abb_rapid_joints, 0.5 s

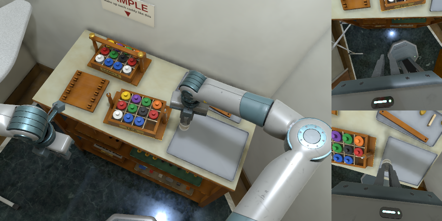R joints 111 40 -115 106 -78 75 -108, 590 -219 144, 0 0 -100, -17 -98 0, 15. L joints 111 45 -87 137 -68 91 -100, 392 179 247, 0 0 -100, -23 -97 0, 17. Torso joints 659. Base. Camera 175 -137 1087, 43 0 -90, 7 -100 3
T_ROB_R: MoveAbsJ [110.9,39.5,-115.1,106.3,-77.7,75.1,-108.4], vmax, fine, tool0;
T_ROB_R: g_MoveTo 14.6;
T_ROB_L: MoveAbsJ [110.6,44.6,-87.3,137.3,-67.6,90.9,-99.8], vmax, fine, tool0;
T_ROB_L: g_MoveTo 17.0;
Set_torso [658.9];
Set_base [0.0,0.0,0.0];

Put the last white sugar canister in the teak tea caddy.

T_ROB_R: MoveAbsJ [109.3,24.5,-112.2,101.5,-75.2,73.3,-98.6], vmax, fine, tool0;
T_ROB_R: g_MoveTo 0.0;
T_ROB_L: MoveAbsJ [110.5,44.6,-87.3,137.4,-67.7,90.8,-99.8], vmax, fine, tool0;
